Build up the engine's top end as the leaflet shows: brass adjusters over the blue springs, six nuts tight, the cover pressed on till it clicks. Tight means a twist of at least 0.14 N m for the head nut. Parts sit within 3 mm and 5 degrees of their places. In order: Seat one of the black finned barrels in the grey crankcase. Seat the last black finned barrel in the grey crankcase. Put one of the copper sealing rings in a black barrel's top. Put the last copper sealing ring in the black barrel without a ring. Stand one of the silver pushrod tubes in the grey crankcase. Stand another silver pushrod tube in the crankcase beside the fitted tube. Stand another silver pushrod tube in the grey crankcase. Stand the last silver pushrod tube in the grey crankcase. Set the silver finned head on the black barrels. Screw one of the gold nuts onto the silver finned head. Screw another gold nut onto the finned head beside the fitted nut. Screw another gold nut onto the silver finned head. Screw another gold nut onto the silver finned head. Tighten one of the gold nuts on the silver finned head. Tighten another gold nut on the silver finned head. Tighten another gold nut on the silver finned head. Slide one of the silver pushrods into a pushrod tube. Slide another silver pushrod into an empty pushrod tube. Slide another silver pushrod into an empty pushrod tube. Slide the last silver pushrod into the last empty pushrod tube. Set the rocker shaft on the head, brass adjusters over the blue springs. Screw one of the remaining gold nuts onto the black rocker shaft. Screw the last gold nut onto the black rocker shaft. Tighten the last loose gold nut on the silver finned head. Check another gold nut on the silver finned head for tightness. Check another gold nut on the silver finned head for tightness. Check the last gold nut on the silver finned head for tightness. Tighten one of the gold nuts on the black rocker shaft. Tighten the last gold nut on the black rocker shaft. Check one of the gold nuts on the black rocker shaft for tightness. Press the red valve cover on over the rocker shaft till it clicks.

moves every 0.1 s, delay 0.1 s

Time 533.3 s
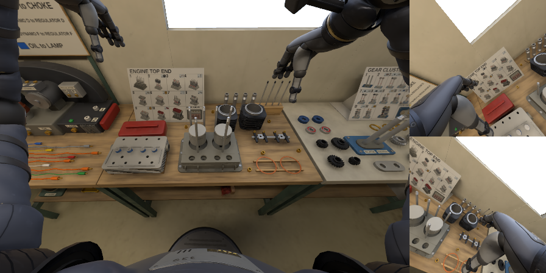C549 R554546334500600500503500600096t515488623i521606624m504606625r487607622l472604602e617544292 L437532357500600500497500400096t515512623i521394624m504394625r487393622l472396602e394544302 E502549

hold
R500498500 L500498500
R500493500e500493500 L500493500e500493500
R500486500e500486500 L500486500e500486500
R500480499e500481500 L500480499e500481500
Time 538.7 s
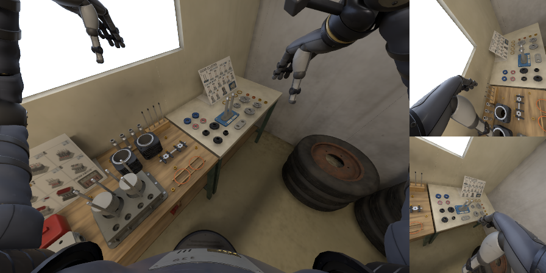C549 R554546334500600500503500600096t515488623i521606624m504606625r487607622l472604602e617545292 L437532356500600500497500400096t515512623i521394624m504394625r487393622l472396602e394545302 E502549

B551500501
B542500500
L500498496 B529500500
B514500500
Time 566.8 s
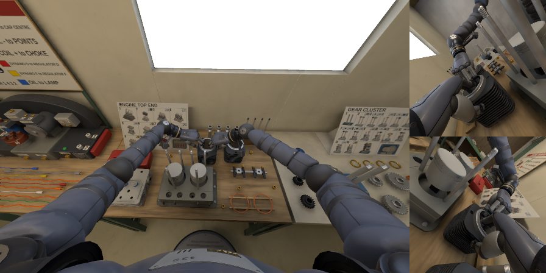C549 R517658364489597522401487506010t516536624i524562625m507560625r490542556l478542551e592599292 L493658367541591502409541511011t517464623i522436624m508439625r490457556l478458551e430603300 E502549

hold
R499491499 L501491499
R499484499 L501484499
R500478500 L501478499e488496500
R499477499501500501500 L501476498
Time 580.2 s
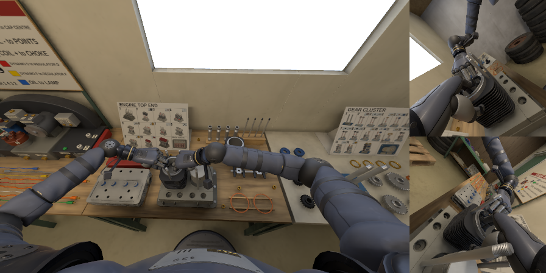C549 R478641322486597521401485501025t515527624i524567625m507567625r490540566l479539560e586597297 L454641324541591504409541506013t515465624i523436624m507439625r490460564l479461558e379595257 E502549

L501503498500501499500t505461478r500500497l501499497
L501504497t504462479r500500497
L501503497r500500497l500499498
Lt507462478i499519493r500500497l500500498
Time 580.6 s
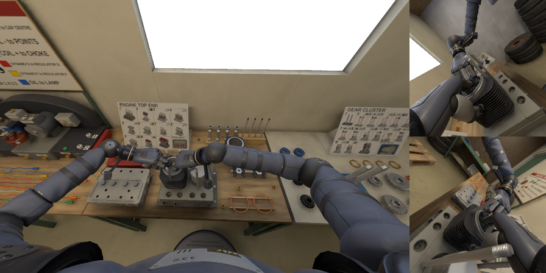C549 R478641323486597522401485501025t515527624i524567625m507567625r490540566l479539560e586597297 L454643324540591504409540507012t514464623i521436624m503439625r490460560l479460555e379596257 E502549

L500497499t507462479i499517494m502520490
Lt503480492i500508497m501510496r500500499
L500497499t499500500i500499500m499500500r500500502l500500501
Lt499502500i500498500m499499500
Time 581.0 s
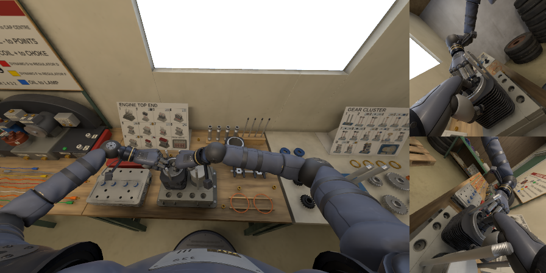C549 R478641322486597521401485501025t515527624i524567625m507567625r490540566l479539560e586597296 L454643323541591504409540507013t515466624i521437624m504439625r490460558l479460553e379596257 E502549

R500500499 Lt499502500i500497500m499497500r500500501
Lt500502499i500497500m499497499
hold
Li499500500m500499500
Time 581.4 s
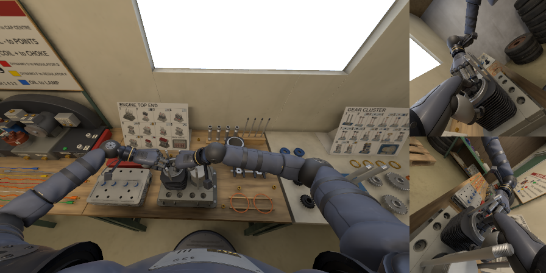C549 R478641322486597521401485501025t515527624i524567625m507567625r490540566l479539560e586597297 L454642323542591504409541507020t514470624i521433625m502436624r491460560l479460554e379596257 E502549

Lt500504500i501502500m502500500r500500502l500500502
Lt501503501m503499501l501501502
Li502501501r500500502l501501503
Lr500500502
Lm501499500r500500502l500500502
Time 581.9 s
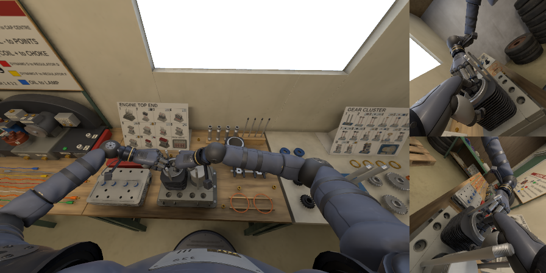C549 R478641322486597521401485501025t515527624i524567625m507567625r490540566l479539560e586598297 L454642323542591504409541507024t515473624i523434625m505434625r491460562l479461557e379596257 E502549

hold
Lr500500502l500500501
hold
R500494500 L500492500
R500485499 L500480500
R500475499 L500470500
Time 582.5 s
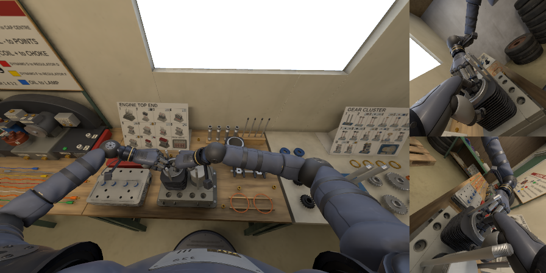C549 R478640322486597521401485501025t515527624i524567625m507567625r490540566l479539560e586597297 L454641323542591504409541507024t515473624i523434626m506433625r491460565l479461559e379596257 E502549

R501467499 L501465500
R507464504 L507463503
R517465510 L517463509501500500500i500499500l500500501
R528467515500500501500 L528465515502500501500
